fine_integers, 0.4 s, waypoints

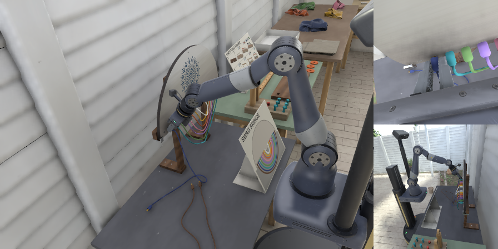R 622 78 342, 59 -1 -81, -2 -100 0, 13. Base. Camera 28 868 1040, 45 -69 -57, -87 -48 -10
62232,7774,34203,29828,-251,9701,1277,0,0,0

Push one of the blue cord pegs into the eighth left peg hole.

63151,7796,34303,29776,-135,9895,0,32,1,2
